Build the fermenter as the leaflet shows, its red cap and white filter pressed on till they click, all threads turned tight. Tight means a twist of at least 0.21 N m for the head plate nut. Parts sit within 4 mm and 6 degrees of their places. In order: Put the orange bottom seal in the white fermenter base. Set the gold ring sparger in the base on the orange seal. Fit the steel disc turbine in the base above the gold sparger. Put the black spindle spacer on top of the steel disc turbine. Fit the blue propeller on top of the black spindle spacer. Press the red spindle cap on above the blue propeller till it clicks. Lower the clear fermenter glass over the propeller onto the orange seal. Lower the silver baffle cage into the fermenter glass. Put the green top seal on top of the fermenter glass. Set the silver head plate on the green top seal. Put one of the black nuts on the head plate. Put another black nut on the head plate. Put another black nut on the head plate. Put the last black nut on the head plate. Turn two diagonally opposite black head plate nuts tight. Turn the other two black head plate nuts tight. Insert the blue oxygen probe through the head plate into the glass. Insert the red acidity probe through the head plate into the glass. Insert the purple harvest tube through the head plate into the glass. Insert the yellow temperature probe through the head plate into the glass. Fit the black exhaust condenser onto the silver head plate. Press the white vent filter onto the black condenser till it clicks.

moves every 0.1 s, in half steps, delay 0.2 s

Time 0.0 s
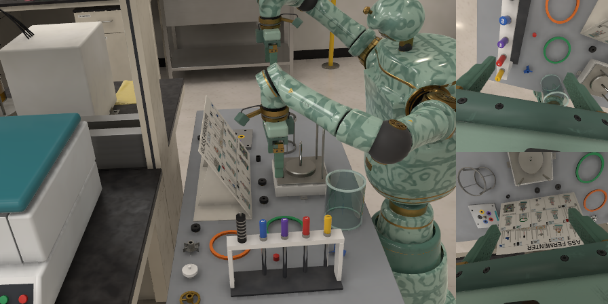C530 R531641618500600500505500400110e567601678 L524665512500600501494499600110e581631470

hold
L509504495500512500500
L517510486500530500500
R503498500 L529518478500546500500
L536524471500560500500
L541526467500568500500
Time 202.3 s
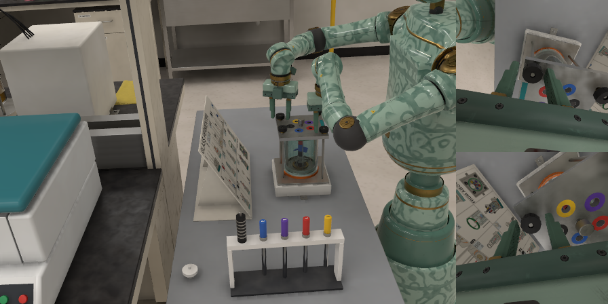C530 R539690627500600500599500483042e577641688 L571690598500600500401500485042e575654527

R501498501500400500500 L500500500500398500500
R501498501501398501500 L501498501501398499500
R500498500501396501500 L501498501501398499500e492472494
R501498499500398500500 L501498499500400500500
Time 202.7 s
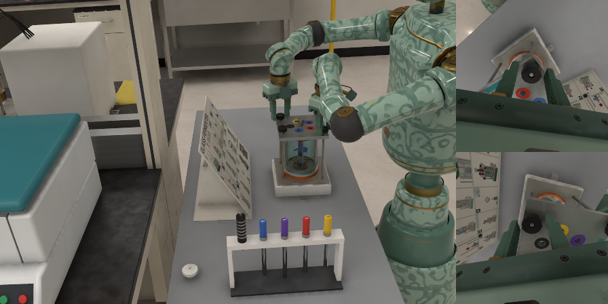C530 R539690627500600500581500558042e576635688 L571690598500600500441501419042e572646525

R501498499500398500500 L501498499500398500500
R501498501500400500500 L500498500500398500500e494470497
R501500501500398500500 L500500500500398500500
R500498500500398500500 L503500500501398499500
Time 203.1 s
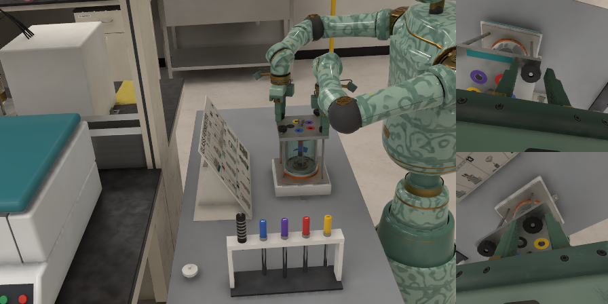C530 R539690627500600500517500599042e576630688 L571690598500600501516501401042e571640525

R501498499500396500500 L503498500501398499500
R501498499500398500500 L500498500499398499500
R500500500500398500500 L500498500499398499500e496470504
R501500501500398500500 L501498501501398499500
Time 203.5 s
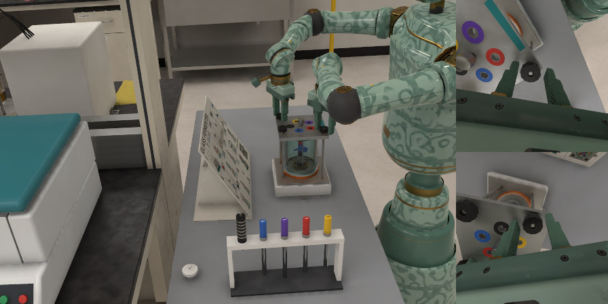C530 R539690627500600500434499575042e575625688 L571690598500600500587500450042e569632525

R500498500500398500500 L503498500501398499500
R501498499500398500500 L501498499500398500500
R503498500500398500500 L501498499500398500500
R501498501500398500500 L500498500500398497500e500472506
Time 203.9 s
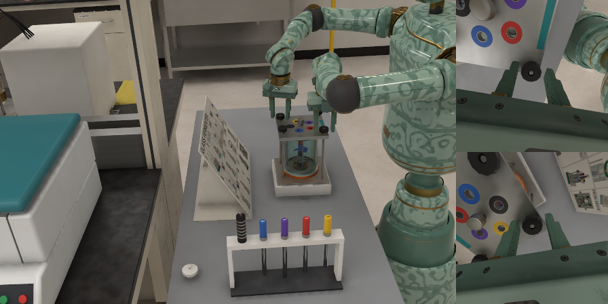C530 R539690627500600500401500516042e575621687 L571690598500600501599500516042e569625525

R500498500500400500500 L501500501500400497500
R500500500500398500500 L503500500500398500500
R500498500500398500500 L503498500500398500500
R503498500500398500500 L500498500501398499500
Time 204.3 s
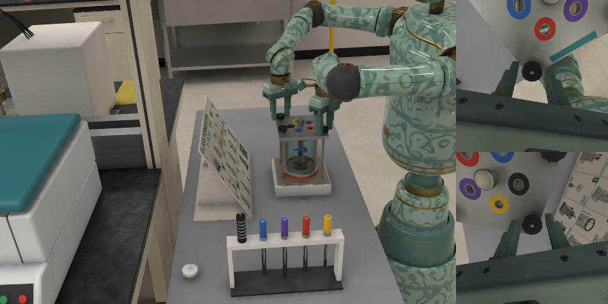C530 R538690627500600500419500441042e575618687 L571690598500600500558500581042e569617527

R500498500500398500500 L500498500500398500500
R501500499500398500500 L501498499499400499500e504470510
R501500501500400500500 L503498500500400497500
R500498500501404501500 L501500501501404499500
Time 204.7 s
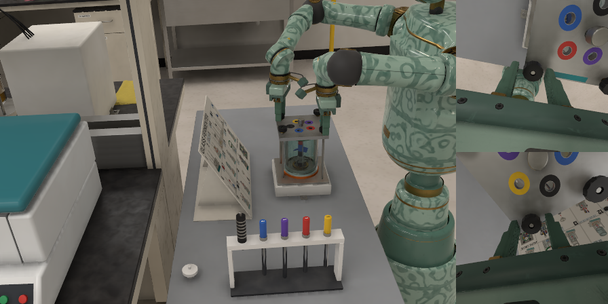C530 R539690627500600500485500401042e575615686 L571690598500600500484500599042e570610529

R500498500501440501500 L500500500500442500500
R503498500500480500500 L501498499500480500500
hold
R500500500
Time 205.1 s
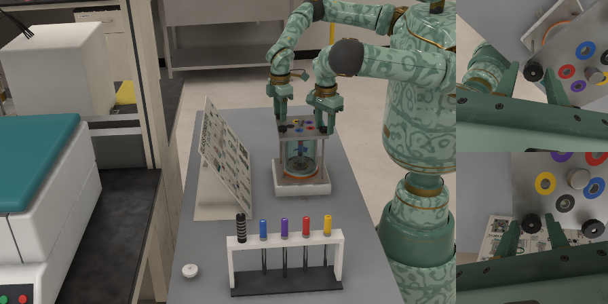C530 R539690627500600500530500405042e575613685 L571690598500600501441500581042e571605531

R500500500500500500481 L500500500500502500481
hold
hold
hold
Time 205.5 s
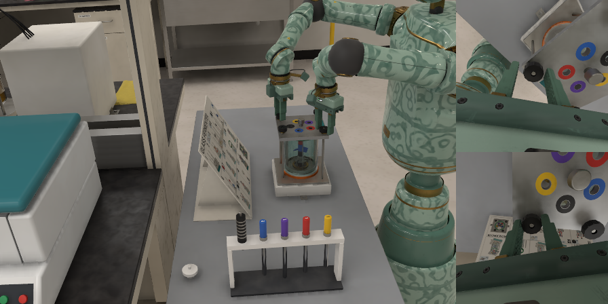C530 R538690627500600500531500405029e575613685 L571690598500600501441500581042e571605531

L503498500
R501498499500502500492
hold
R501498499500500500500
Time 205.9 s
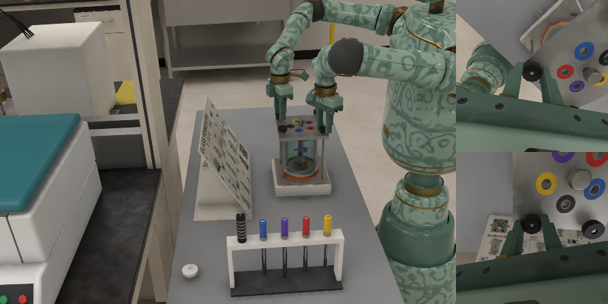C530 R538690627500600500530500405029e575613685 L571690598500600501441499581029e571605531

R501498499500506500500 L504498499500508500492
R501498499500544500500 L503498497500544500500
R501498499500582500500 L503500497499582501500
R501498499500598500500 L503500497499600501500
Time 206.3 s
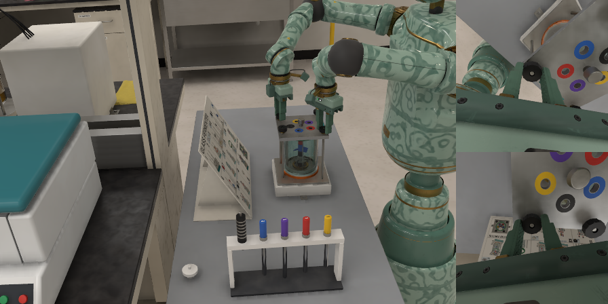C530 R538690627500600500516500401029e575614685 L571690598500600501454499589029e570607530

R501498499500602500500 L503500497500602500500e495538486
R501498499500604500500 L503500497500602500500
R501498499500602500500 L503500497501602501500
R501498499499602501500 L503500497501604501500e498540489
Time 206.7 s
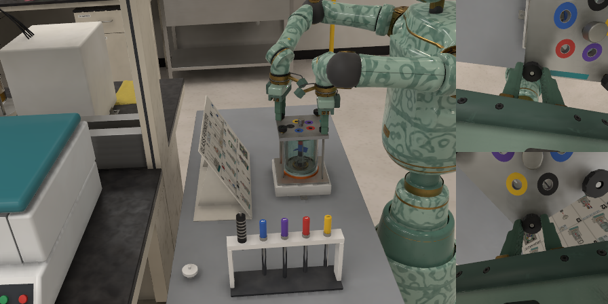C530 R538690627500600500443500418029e575616686 L571690598500600500528500596029e569614528

R501498499499602501500 L503500497500602500500
R501498499499602499500 L504500499500602500500
R501498499499602501500e501526507 L504500499500604500500
R501498499499600501500 L504500499500602500500
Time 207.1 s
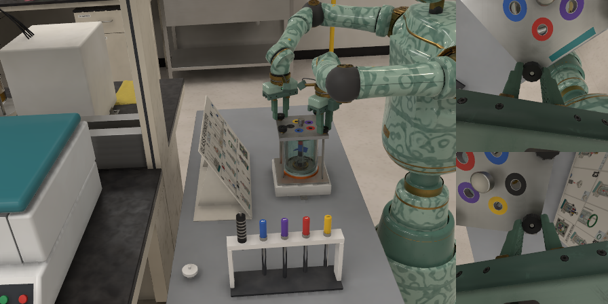C530 R538690627500600500400500493029e575619687 L571690598500600501592500539029e569622526

R501498499499602501500 L504500499501604501500e502538493
R501498499499602501500 L504500499501604501500
R500498497499602501500 L504500499500602503500
R501498499499604501500 L504500499500602503500e504536499
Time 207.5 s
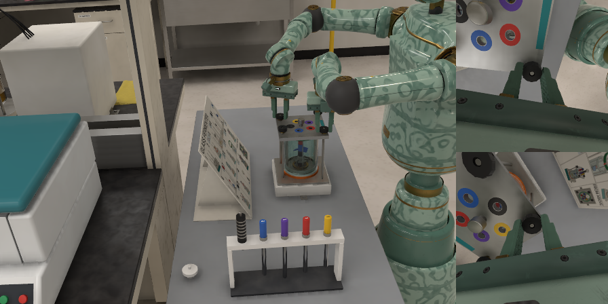C530 R538690627500600500424500566029e575624688 L571690598500600501592500462029e569629525

R501498499499602501500 L504500499501604501500
R501498499500602500500 L504500499501604501500
R501498499500602500500 L504500499501602501500e506534500
R500498497499602501500 L504500499501604501500
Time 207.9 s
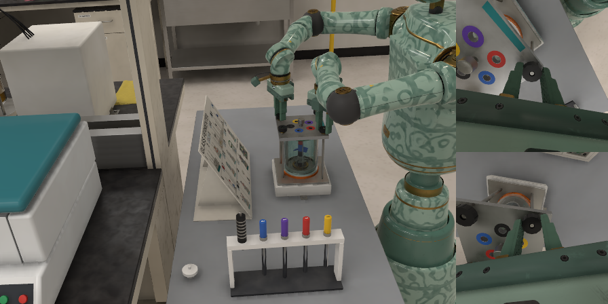C530 R538690627500600501483500599029e576628688 L571690598500600500547500412029e570636525

R501498499499602501500 L503500497500604500500e508538500
R501498499499602501500 L503500497500602500500
R501498499499602501500 L503500497500602500500
R501498499499602501500 L503500497500602500500e510538502
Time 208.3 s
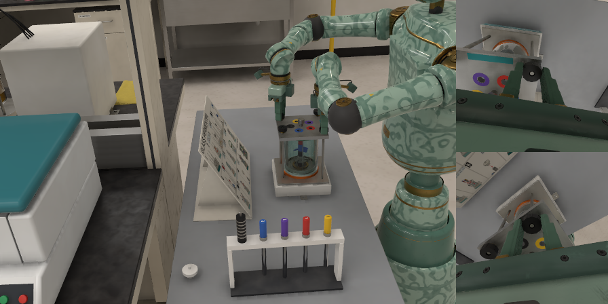C530 R539690627500600500558500581029e576632688 L571690598500600500470500404029e572644525

R500498497499602501500 L503500497500602500500
R500498497499602501500 L503500497500604500500
R501498499499602501500 L503500497501604501500e514536506
R501498499499602501500 L503500497501602501500
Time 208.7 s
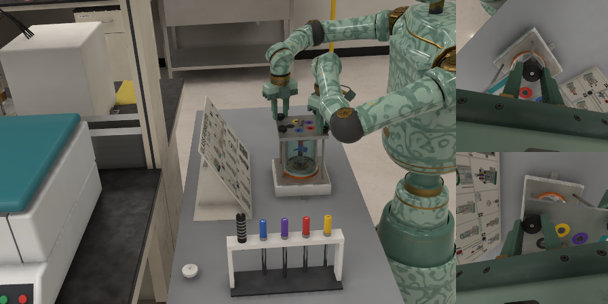C530 R538690627500600500599500515029e577637688 L571690598500600500411500454029e574651527

R501498499499596501500 L503500497500596500500e514534509
R501498499500558500500 L503500497499560501500
hold
hold
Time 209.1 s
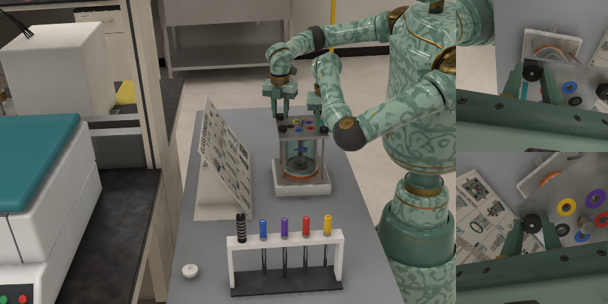C530 R538690627500600500588500453029e577642687 L571690598500600500401500516029e576657528

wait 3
R502498496
hold
R502498496499500501500
hold
hold
R503498497500500500513 L502500496500500500513
hold
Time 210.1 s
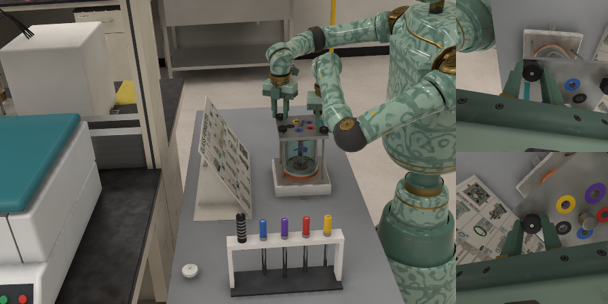C530 R538690627500600500588500452029e577642687 L571690598500600500402500517029e576657528

hold
hold
R500500500500476500500 L501498501500476500500
R500500500500434500500 L501498501500434500500
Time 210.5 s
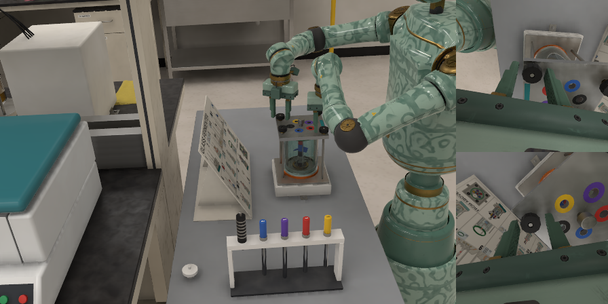C530 R539690627500600500588500452042e577642687 L571690597500600500402500518042e576658528

R501498499500408500500 L501500499500408500500e488472493
R501498499500400500500 L501500499500400500500
R501500501500400500500 L501498501500400500500
R501498501499398501500 L501498501500398500500e492468494
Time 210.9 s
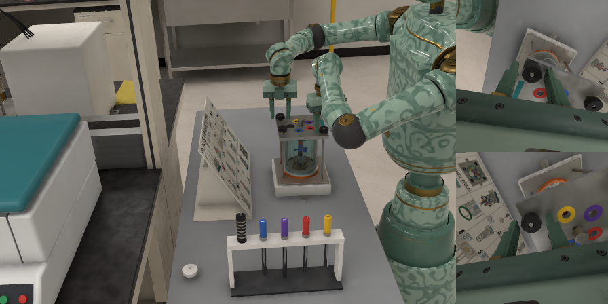C530 R539690627500600500600500503042e576637688 L571690597500600500406500466042e574652526

R500498500499398501500 L500498500501398499500
R501498499501398501500 L501498499501398499500
R501500499501398501500 L501500499500398500500
R500498500500398500500 L500498500500398500500e492468497
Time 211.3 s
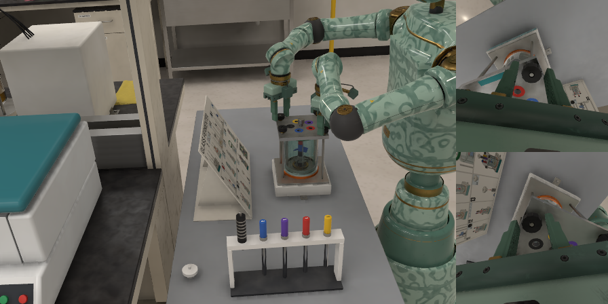C530 R539690627500600500569500573042e576632688 L571690598500600501458501409042e572644525

R501498501500398500500 L501498501501398499500
R503498500500398500500 L503498500500398497500
R501498499500398500500 L501498499499398499500e496472501
R500500500500398500500 L500500500500398500500
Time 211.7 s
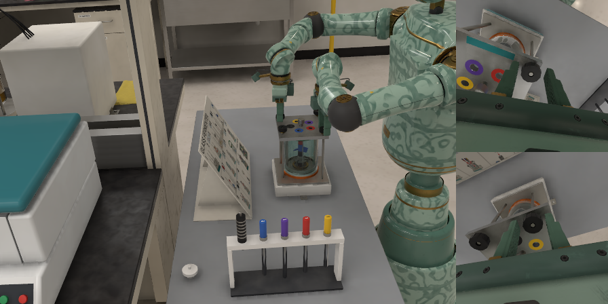C530 R539690627500600500497500600042e576627688 L571690598500600501535501406042e570636524

R500500500500398500500 L501500501500398500500
R500500500500398500500 L503498500501398499500
R501498501500398500500 L500498500501400499500
R501498501501396501500 L500498500499398499500
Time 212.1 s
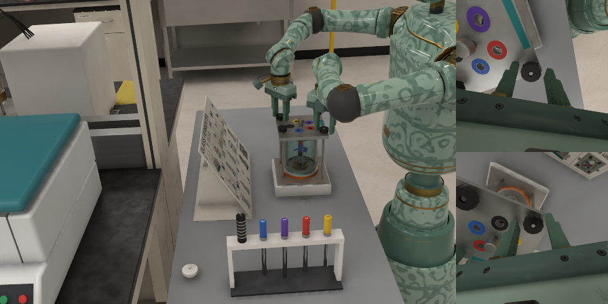C530 R539690627500600500427500568042e575623687 L571690598500600501591500458042e569630525

R501498499499398501500 L503498500499398499500
R501498499500398500500 L503498500500398500500e500472503
R500498500500398500500 L500500500501398499500
R500500500500400500500 L500500500501400499500
